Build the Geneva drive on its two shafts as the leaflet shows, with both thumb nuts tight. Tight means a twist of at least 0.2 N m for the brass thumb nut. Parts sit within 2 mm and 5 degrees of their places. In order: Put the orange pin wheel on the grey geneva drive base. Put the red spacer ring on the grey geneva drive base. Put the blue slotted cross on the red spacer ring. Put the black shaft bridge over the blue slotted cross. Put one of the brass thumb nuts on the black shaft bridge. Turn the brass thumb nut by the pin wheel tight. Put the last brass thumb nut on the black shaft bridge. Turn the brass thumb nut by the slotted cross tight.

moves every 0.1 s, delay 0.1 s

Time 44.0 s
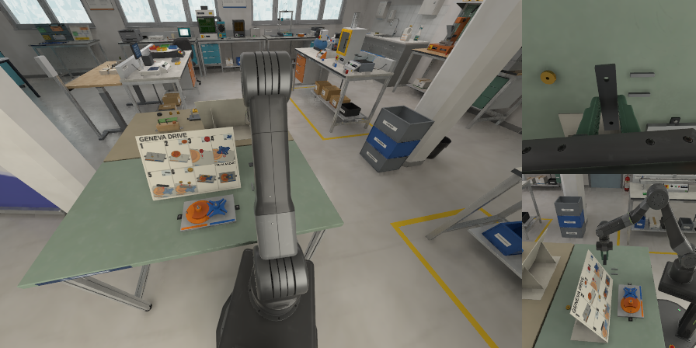C544 R498646414483598494527499404023e501529348

R481501450
R473501454499501500500
R467501457500502500500
R462501462
R459501465500501501500
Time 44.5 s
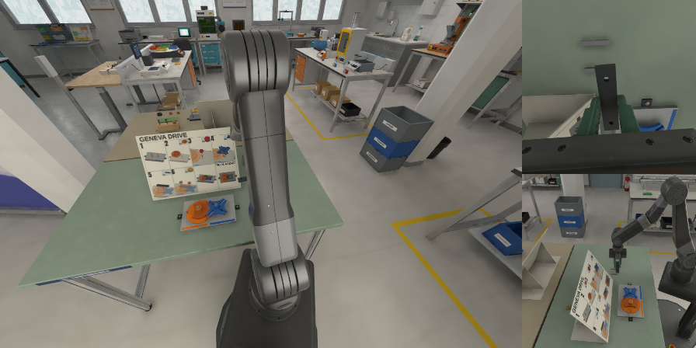C544 R484647390484599495524499403023e497520332

R457501468500502501500
R456501469
R455501469500501501500
R456501469500501501500
R457501470500502501500
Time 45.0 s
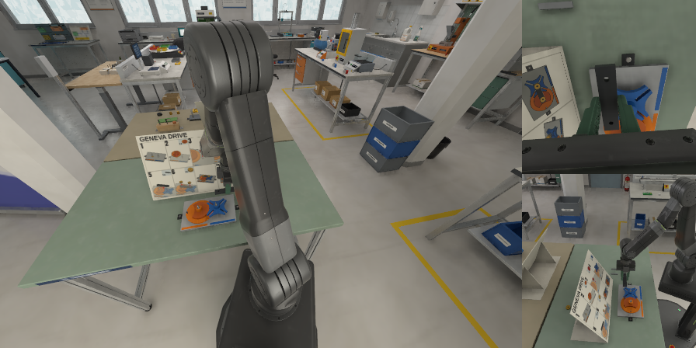C544 R460648373484599496522500402023e488517321

R459501471
R466501476
R474500482500501501500
R486500491
hold
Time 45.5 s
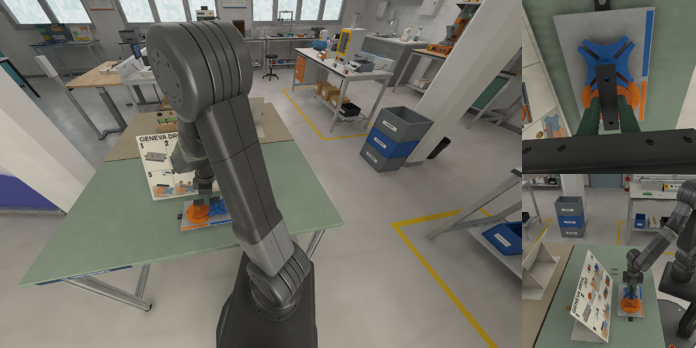C544 R442648361483599497520500402023e481516314

R501499500
hold
hold
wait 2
R501500501
hold
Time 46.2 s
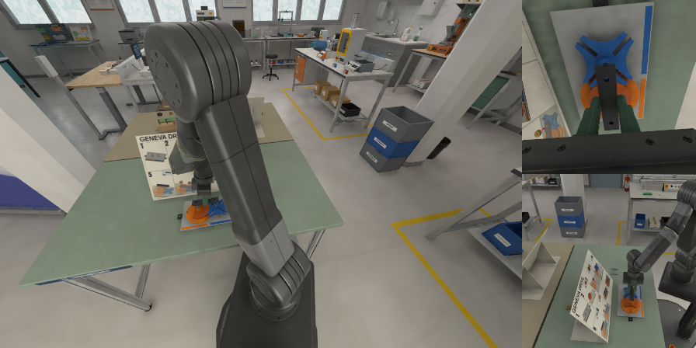C544 R442648361483598497519500402023e480516314

hold
hold
R501504499
R501509499
R500509500
R501507500
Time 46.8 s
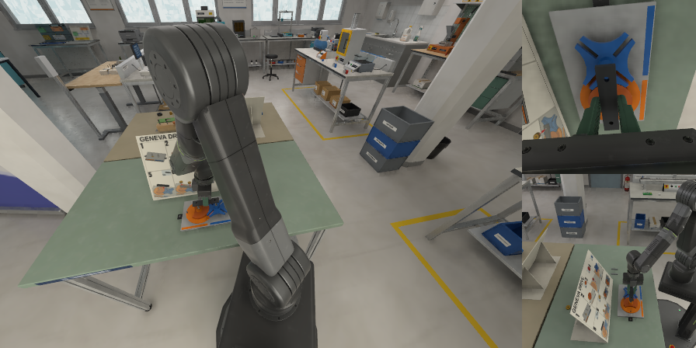C544 R442651361483598497519500402023e479517315

R501506500500500500500
R501505499
hold
R501500499
hold
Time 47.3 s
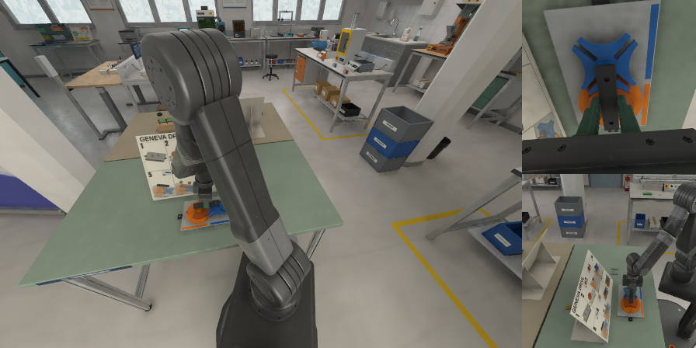C544 R442654361483598497519500402023e477519317

hold
R501504500
R501509500500500500512
hold
hold
R501500499
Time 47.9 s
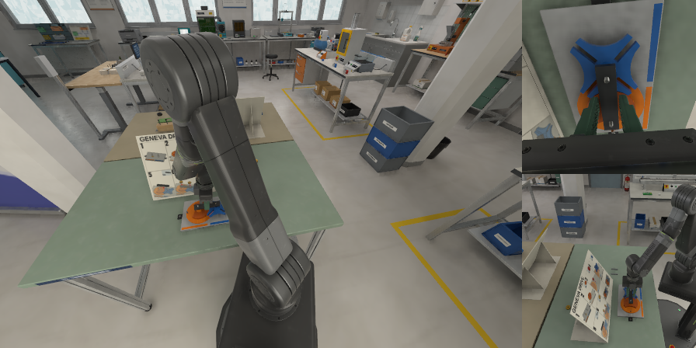C544 R442656361483598497519500402035e475520319

hold
hold
hold
R502490500501500496500
R505480501502500492510
R516473506502500489500
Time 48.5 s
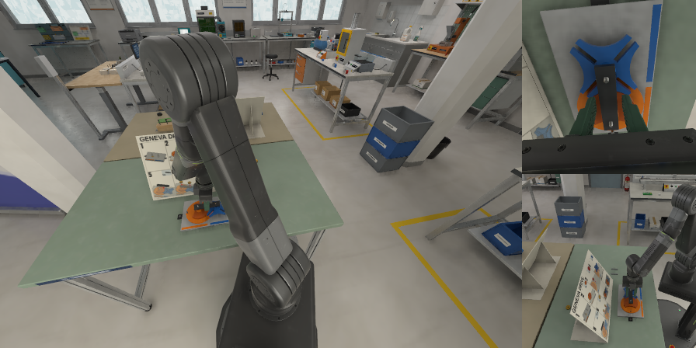C544 R442655361485599497519500402035e475519318

R528474512502499488500
R539485519502496493500
R547498523501495497500
R551503524500494499500
R550504525500494500500
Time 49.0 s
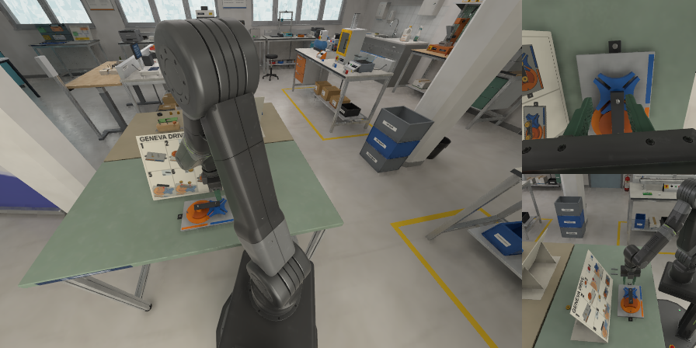C544 R458646368500600500524500403045e484516315

R550504526500494500500
R549504527500494500500
R546503531500495500500
R542503535500495500500
R535502541500494501500
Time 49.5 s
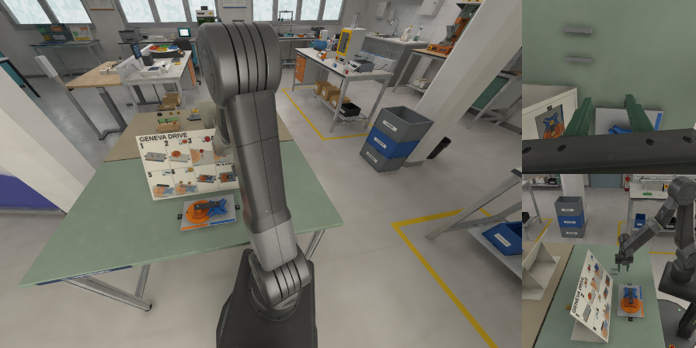C544 R484648383499600499534499406045e492517325

R528501547500495501500
R519501551499495502500
R510500552499495503500
R502498553499495503500
R496498553499496503500
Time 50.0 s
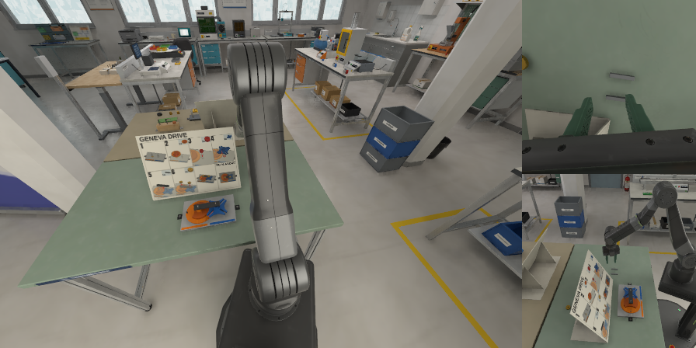C544 R497648408496600497543499410045e497526343

R494500554499496503500
R495504553499495502500
R495510549500495502500
R495516543500495502500
R497516533501495501500
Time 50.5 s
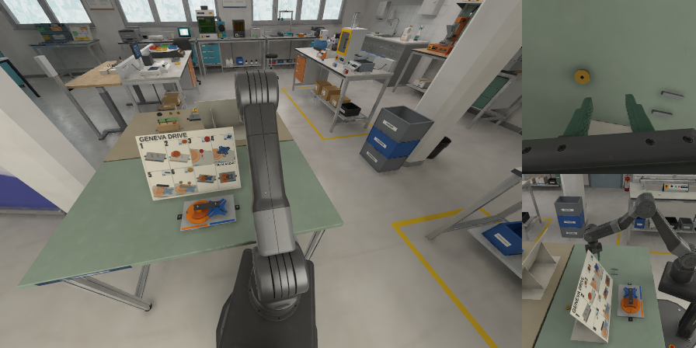C544 R494650437492599493551499414045e497542362

R499513522501495501500
R500506510
R500501502501499500500
hold
hold
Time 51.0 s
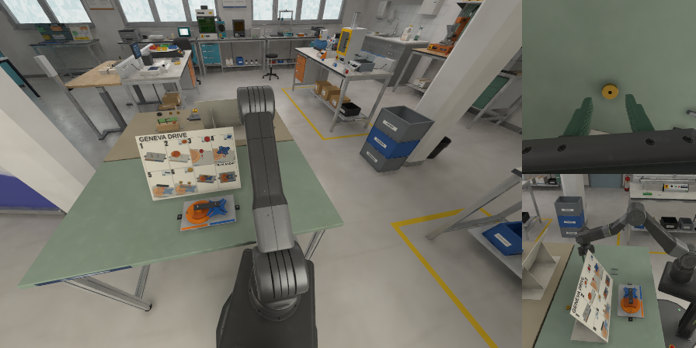C544 R493656448491599493557500418045e496552371

hold
hold
hold
R501499498
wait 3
R499508498
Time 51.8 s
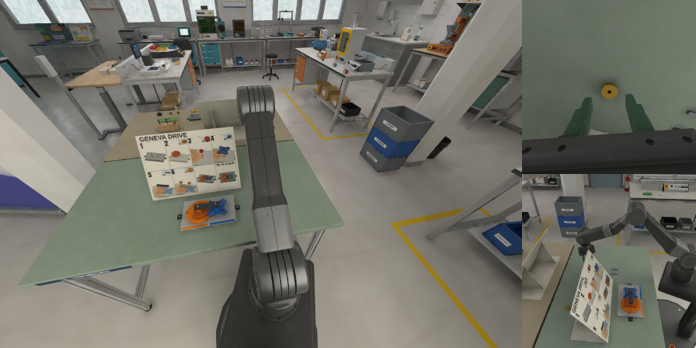C544 R493656448491599494557500418045e496552370

R498517497
R498521497
R499519497
R499516497
R499513497
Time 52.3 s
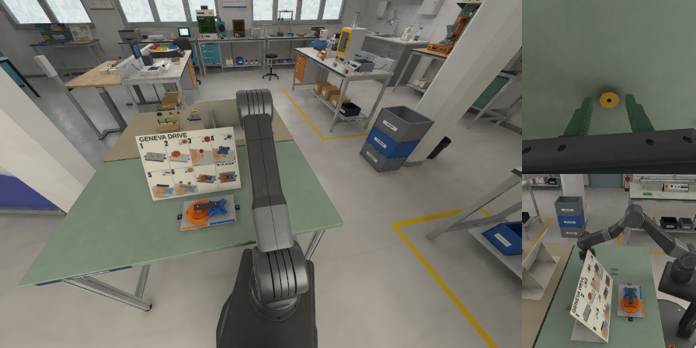C544 R493665447491599493557500418045e495555373

R500507498
hold
hold
R500499499500500500460
R500499500500500500460
R500499500500500500460
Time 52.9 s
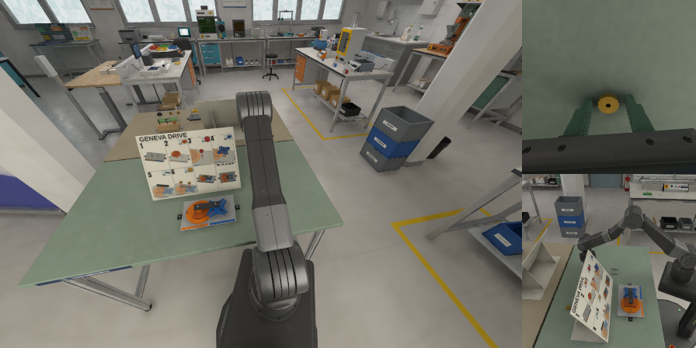C544 R492668446491599493557500418045e494557374

R501499499
R501499498500500500472
hold
hold
hold
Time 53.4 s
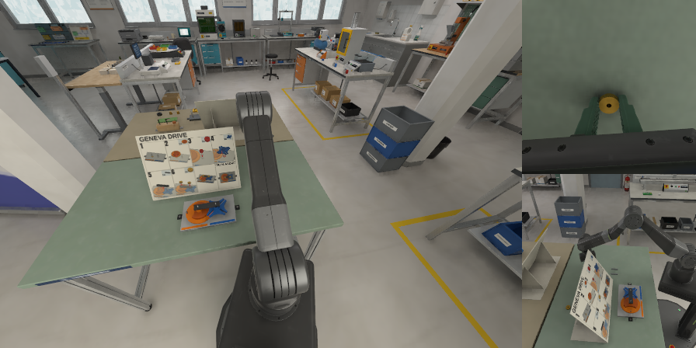C544 R492668446491599493557500418026e494557374

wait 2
R501488500
R503475501
R504463501
R505458497500498500500
R508459486501492501500
R510466473501486501500
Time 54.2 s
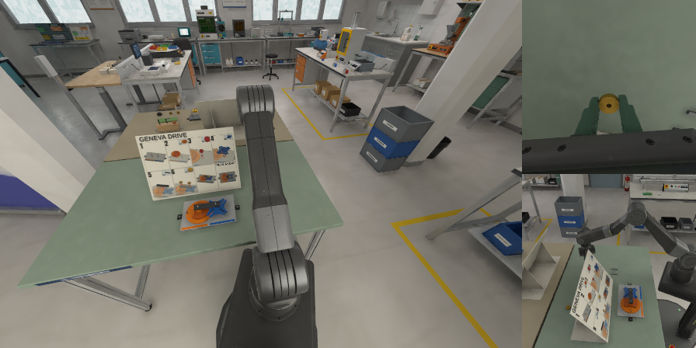C544 R493654447491599493558500418026e496550369

R510479460501483501500
R509491452501483501500
R506498449501483501500
R502499448502482501500
R498500448502482501500
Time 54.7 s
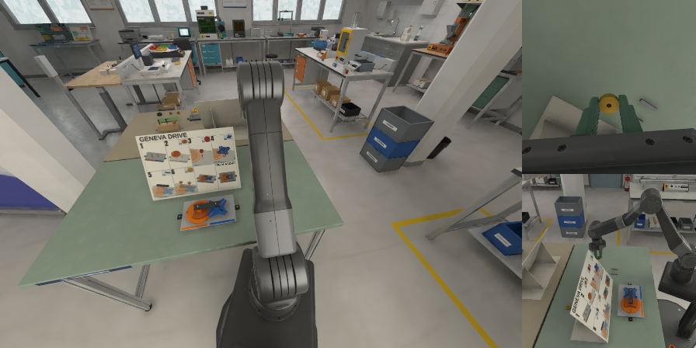C544 R498645426491599494579503439026e499533353

R494500449501483501500
R487501451500483501500
R480501454501483500500
R472501458501484500500
R467501461500485499500
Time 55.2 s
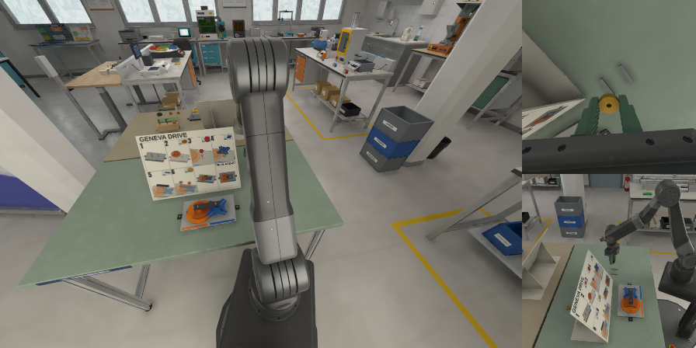C544 R492645399492599494595506468026e497522337

R464501465500485499500
R461501468500485499500
R459501471500485499500
R458501473500485499500
R458501473499485499500
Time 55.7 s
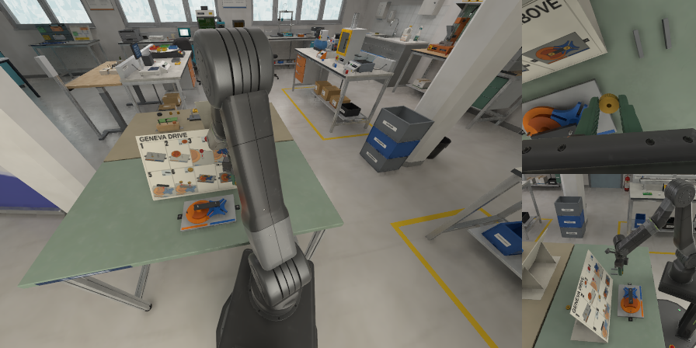C544 R472646382497600493600503496026e488519326

R457502473499485499500
R457502474499486499500
R458502474499486499500
R459501475499485499500
R461501476498485499500
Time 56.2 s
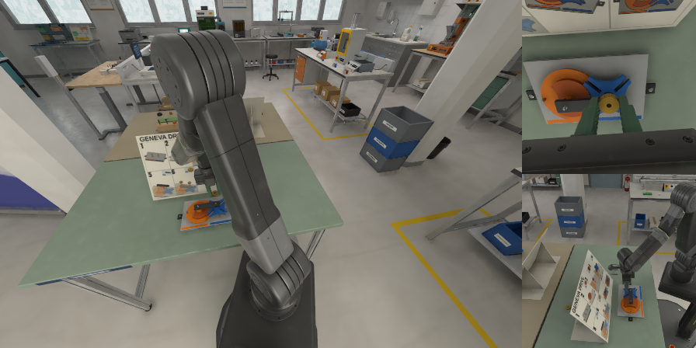C544 R448648368502600491597500524026e477519319

R468501480498485500500
R477501485499485500500
R488500492499491501500
hold
R501499500
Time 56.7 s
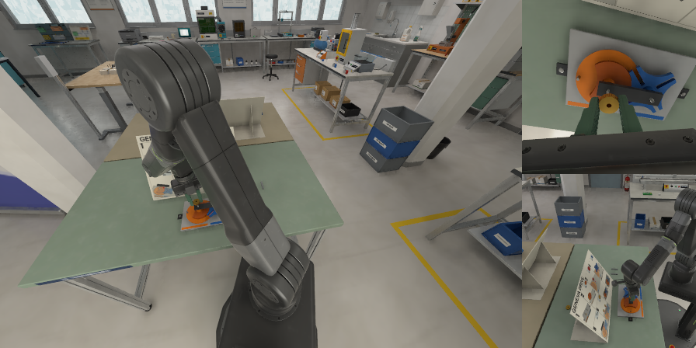C544 R433648359506599490588500548026e469521316

R501499500500500500500
R500500500
R500504500
R501508500
R502508500
